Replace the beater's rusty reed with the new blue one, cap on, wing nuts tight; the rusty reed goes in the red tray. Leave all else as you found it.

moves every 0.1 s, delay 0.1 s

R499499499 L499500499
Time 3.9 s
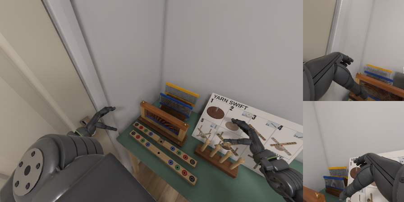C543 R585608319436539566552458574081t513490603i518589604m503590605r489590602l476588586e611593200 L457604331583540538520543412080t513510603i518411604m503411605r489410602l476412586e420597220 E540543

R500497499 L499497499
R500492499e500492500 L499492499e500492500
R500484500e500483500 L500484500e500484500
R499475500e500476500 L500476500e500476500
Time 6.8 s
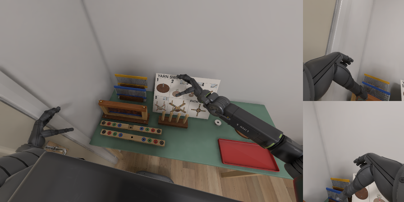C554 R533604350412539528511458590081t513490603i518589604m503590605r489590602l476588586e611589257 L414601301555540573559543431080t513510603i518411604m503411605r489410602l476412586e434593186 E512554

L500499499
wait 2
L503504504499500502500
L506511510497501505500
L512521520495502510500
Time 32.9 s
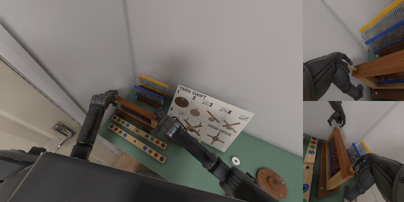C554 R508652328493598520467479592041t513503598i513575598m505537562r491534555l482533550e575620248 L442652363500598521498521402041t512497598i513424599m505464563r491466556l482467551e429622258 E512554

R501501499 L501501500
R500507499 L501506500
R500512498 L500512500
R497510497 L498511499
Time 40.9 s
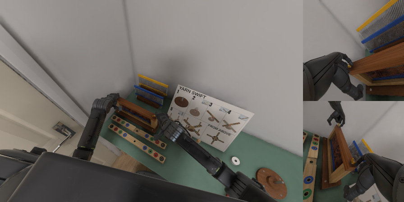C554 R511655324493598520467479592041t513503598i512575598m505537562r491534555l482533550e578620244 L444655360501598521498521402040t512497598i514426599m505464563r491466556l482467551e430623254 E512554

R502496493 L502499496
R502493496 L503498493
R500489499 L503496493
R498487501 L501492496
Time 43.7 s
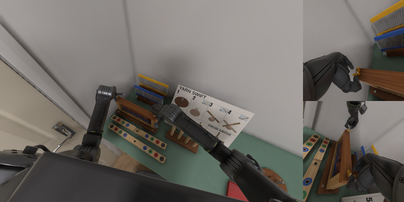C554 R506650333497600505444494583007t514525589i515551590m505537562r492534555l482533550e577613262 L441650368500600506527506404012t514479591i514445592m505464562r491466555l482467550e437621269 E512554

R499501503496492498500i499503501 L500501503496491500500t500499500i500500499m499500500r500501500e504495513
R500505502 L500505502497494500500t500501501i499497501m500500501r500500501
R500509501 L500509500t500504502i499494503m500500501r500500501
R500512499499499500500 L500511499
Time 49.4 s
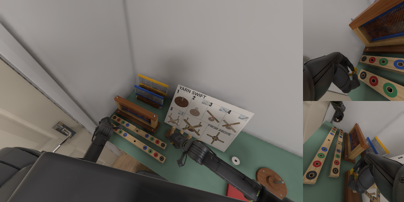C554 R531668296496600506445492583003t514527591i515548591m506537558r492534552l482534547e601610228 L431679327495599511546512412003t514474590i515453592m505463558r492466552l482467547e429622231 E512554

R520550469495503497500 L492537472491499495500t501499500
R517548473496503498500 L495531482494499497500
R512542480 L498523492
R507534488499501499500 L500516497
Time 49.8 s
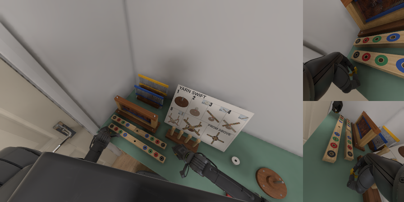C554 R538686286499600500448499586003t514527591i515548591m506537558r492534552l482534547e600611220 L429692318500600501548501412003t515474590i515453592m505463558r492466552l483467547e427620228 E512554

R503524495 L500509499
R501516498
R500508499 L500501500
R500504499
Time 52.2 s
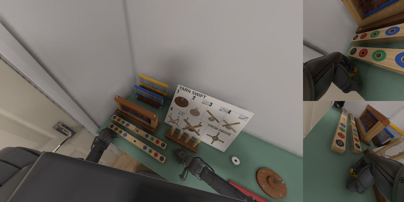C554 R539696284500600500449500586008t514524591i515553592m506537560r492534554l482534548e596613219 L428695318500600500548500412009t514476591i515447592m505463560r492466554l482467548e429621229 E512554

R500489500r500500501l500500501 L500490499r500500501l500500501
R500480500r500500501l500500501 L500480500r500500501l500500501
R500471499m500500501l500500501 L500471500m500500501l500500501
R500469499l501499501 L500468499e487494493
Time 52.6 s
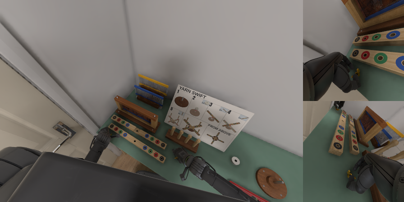C554 R539691284500600500449500586008t514525591i515554592m506537562r492534555l482534549e598612218 L429691318500600500548500412008t515475591i515446592m505463562r492466555l482467549e428621227 E512554

R500472499 L500472499e488494495
R500481499 L500481499e492496497
L500490500
R500496500 L499496500
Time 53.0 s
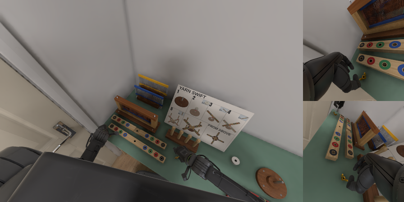C554 R539682284500600500449500586008t514525591i515554592m506537562r492534555l483533550e602609218 L429682318500600500548500412008t515475591i514446592m505463562r492466555l482467549e424619225 E512554

hold
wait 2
Lt500500501i500499501
Lt500506507i499492508m499500510
Lt499518513i501480513m498488529
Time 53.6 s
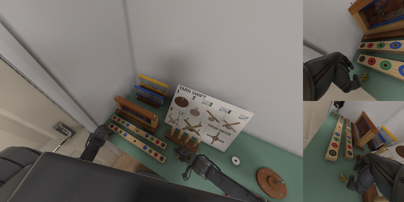C554 R539682284500600500449500586008t514525591i515554592m506537562r492534555l483533550e602609218 L428682318500600500548500412009t515476591i514445593m505463563r492466555l482467549e424619225 E512554

Lt500528512i504471510m498469539
Lt499528505i504476503m500452530
Lt498517499i505487499m502462512
Lm502477501
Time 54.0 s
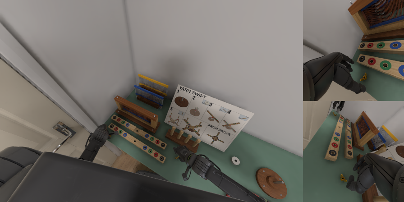C554 R539682284500600500449500586008t514525591i515554592m506537562r492534555l483533550e602609218 L428682318500600500548500412066t514503605i517415605m503434604r492466555l482467549e424619225 E512554

Lt499503499
Lm500496500
hold
hold
hold
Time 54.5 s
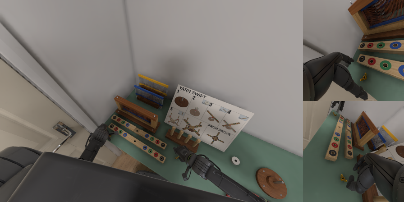C554 R539682284500600500449500586008t514525591i515554592m506537562r492534555l483533550e602609218 L428682318500600500548500412080t512511603i520412605m505410605r492466555l482467549e424619225 E512554

hold
Rt500499502i500502503m499500502
Rt501492508i499511510m499502513r500499505l500500502
Rt500479513i500523513m498517533r499503526l501498516
Rt499470510i500529508m498536538r497528544l498512535
Rt499474504i504520502m499544526r496552538l494541537
Rt498485499i504511499m500534510l492553519
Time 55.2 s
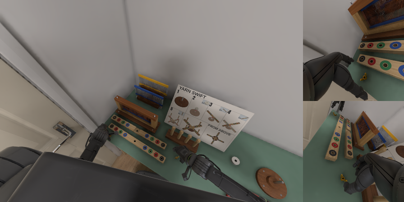C554 R539682284500600500449500586048t514504604i514579606m503552596r491538584l483531569e602609218 L428682318500600500548500412080t512511603i520412605m505410605r492466555l482467549e424619225 E512554

Rm500520501r501529502l496537501
Rr501512499l500518494
Rm500504499r501506499l501507496
Rl500506497
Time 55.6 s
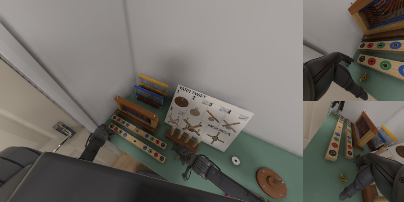C554 R539682284500600500449500586081t512490603i518588605m503589605r489589603l477584588e602609218 L428682318500600500548500412080t512511603i520412605m505410605r492466555l482467549e424619225 E512554

hold
hold
hold
Re503498505
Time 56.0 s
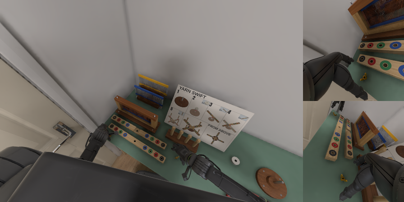C554 R539682284500600500449500586081t512490603i518588605m503590605r490590602l476588586e602609218 L428682318500600500548500412080t512511603i520412605m505410605r492466555l482467549e424619225 E512554

Re510493516
Re516488527
Re518485533
Re516484535
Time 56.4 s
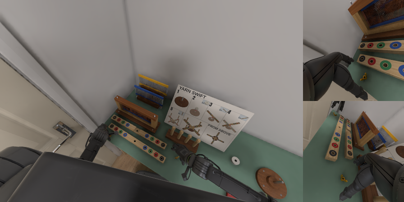C554 R539682284500600500449500586081t512490603i518588605m503590605r490590602l476588586e605607222 L428682318500600500548500412080t512511603i520412605m505410605r492466555l482467549e424619225 E512554

Re514484536
Re511483537
Re509483538
R499498500500501500500t500508501i500497500m500496500r500497500l500498501e506484536 L501498500500501500500t500492502i500504501m500503500
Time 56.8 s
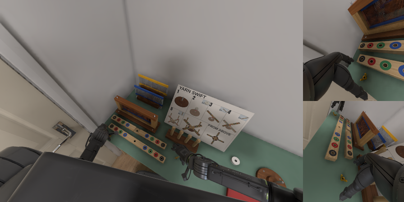C554 R539682284500600500449500586081t512490603i518588605m503590605r490590602l476588586e610601234 L428682318500600500548500412080t512511603i520412605m505410605r492466555l482467549e424619225 E512554

R495495503500502501500t500513501i500491500m500491500r500491500l500494503e502490527 L502495503500503499500t500486502i500509501m500509500
R489489509500504503500t500515501i500489500m500488500r500488500l500492504 L505489508500506499500t500485501i500510500m500512500
R479479517500507505500t500512500i500492499m500488500r500488500 L509480516500511498500t500489500m500512500
R471470523501510506500t500505500i500492499m500489500r500489500l500494503 L513471523501516497500t500493500i500503498m500511500
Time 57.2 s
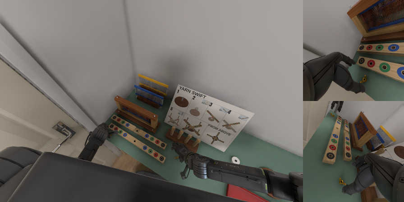C554 R537679286498600501452498588061t512504605i518576605m503579605r490579602l476581589e611597244 L430679320501600500544500410061t513496605i520424607m505421605r492466555l482467549e422618226 E512554

R465465528502513507500t500504500i500495500m500495500r500495500l500491502 L515466527501520496500t500496500i500506499m500505500
R462462531502514508500t500503500i500499500m501500500r500496500 L517463529501521495500i500504500m500504500
R461461532502514508500t500509499i500498500m500499500e478511522 L517462530501522495500t500501500i500499500m500501500
R462461532502514508500t500501500m500498500e476510524 L517462530501522495500t500494500i500501500m500504500
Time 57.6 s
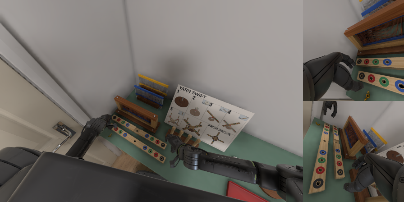C554 R524667296490599503466494594050t512510604i518571605m504572605r490571602l477571592e606600249 L435668329505600500522499402050t513491605i520429606m505429605r492466555l482467549e413616234 E512554

R462461531503514508500t501507500i500494500m500497500e472511525 L518462531501522495500t500499500i500502500m500501500
R462462531503514508500t500496500i500499500 L518462531501522494500t500494500i500504500m500504500
R461465532503514508500t500496500i500501500 L518462531500522494500t500502500i500501500m500499500
R460470534503514508500 L518464531499522494500m500499500
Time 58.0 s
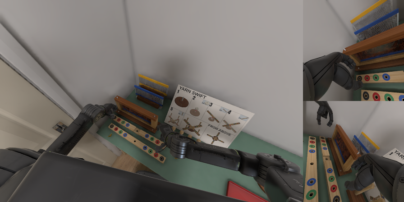C554 R511654308481598508484489598043t513513604i518568605m504570605r490570602l476571592e597604257 L442655340511599499495500400044t513488605i520431606m505432605r492466555l482467549e404611247 E512554

R459479537504513508500e455512524 L519472533499522495500
R459487540504513507500e452510523 L520482535499522495500
R458494543503513507500e448508522 L521494537499521495500
R458497544502513508500e445505520 L521502535499520495500
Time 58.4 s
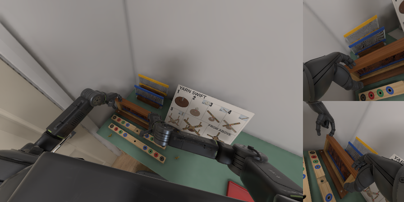C554 R496647321474595515501485599047t512509604i518569605m504569605r490570602l476571592e582609266 L449646352515599494469499405047t513490605i520430606m505431605r492466555l482467549e401605264 E512554

R459499546501513508500e443501519 L518509528499516496500
R461500547500514508500e443496519 L513512520500511497500
R466502547498514508500e447487523 L507515510501506499500
R471503545498513508500e454477528 L503516503
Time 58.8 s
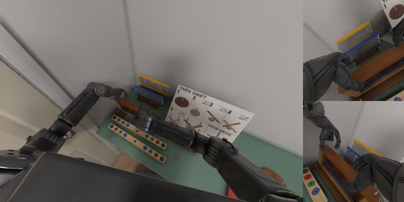C554 R479647340467593519521487597047t512509604i518569605m504569605r490570602l476571592e557608274 L455651362518598489451500413047t513490605i520430606m505431605r492466555l482467549e408605277 E512554

R480506537498510507500e465475526 L501517499
R488509526499507505500e475478519 L501516499
R496513514e485486512 L502513498
R500515506e490493505 L502508498
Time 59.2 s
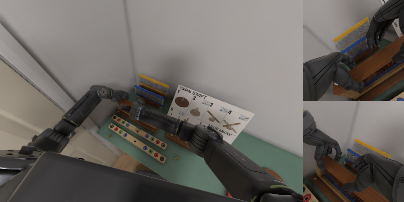C554 R473650351463591521531491595047t512509604i518569605m504569605r490570602l476571592e547601281 L455657362518598490451500413047t513490605i520430606m505431605r492466555l482467549e410606277 E512554

R502517501e492499500 L501504498
R501516499e493502498 L500501499500500500500
R501512498
R501508498
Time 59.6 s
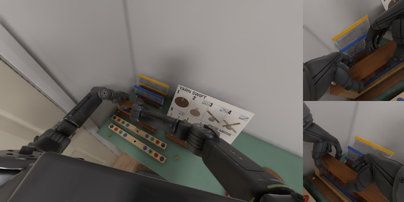C554 R473656352463591521531491595047t512509604i518569605m504569605r490570602l476571592e545601281 L455658362518598490451500413047t513490605i520430606m505431605r492466555l482467549e410607277 E512554

R501504499
hold
hold
Rt500504500i500497500m500497500r500497500l500496500 Lt500498500i500503500m500503500
Rt500505500i500495500m500495500r500495500l500495500 Lt500496500i500505500m500505500
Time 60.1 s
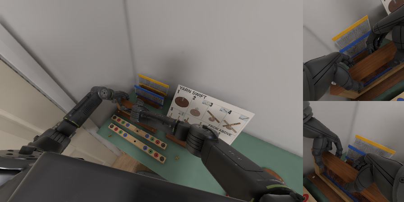C554 R473657352463591521531491595047t512509604i518569605m504569605r490570602l476571592e545601281 L455658362518598490451500413047t513490605i520430606m505431605r492466555l482467549e410607277 E512554

Rt500505500i500495500m500495500r500495500l500495500 Li500505500m500505500
Rt500504500i500495500m500495500r500495500l500495500 Lt500496500i500505500m500505500
Rt500504500i500495500m500495500r500495500l500494500 Lt500496500i500505500m500505500
Rt500504500i500501500m500495500r500495500l501495500 Lt500496500i500506500m500505500
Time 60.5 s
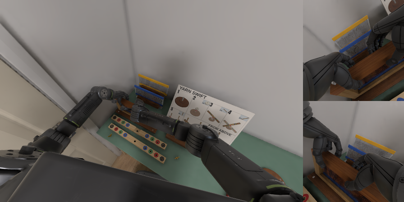C554 R473657352463591521531491595037t513515604i518564605m504564605r490564602l476565592e545601281 L455658362518598490451500413038t513487605i520436606m505436605r492466555l482467549e410607277 E512554

Rt500504500m500495500r500495500l501495500 Lt500495500i500506500m500505500
Rt500499500m500495500r500495500l500495500 Lt500495500i500501500m500500499
Rt500506499i500496500m500499499r500497500l500498500 Lt500494499i500504499m500503499
Rt501515497i500491499m500497499 Lt501486497i499508498m500507498r500500498l500500499
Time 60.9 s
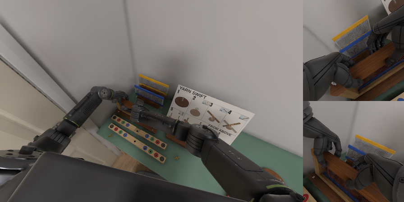C554 R473657351463591521531491595033t513516605i518565605m504559606r490558602l477558592e545601281 L455658362518598490451500413031t513483605i520440606m505439606r492466555l482467549e410607277 E512554

Rt502523494i500487498m500495498 Lt502479494i499513497m500512497l500500498
Rm500494498r500496499 Lt502478493m500512496r500500498
Rt501522494i500487498m500492498l500499500 Lt502477493i498515496m499513496r500500498l501500498
Lr500500498
Ri499487497r500496499 Lr499500498l501500498
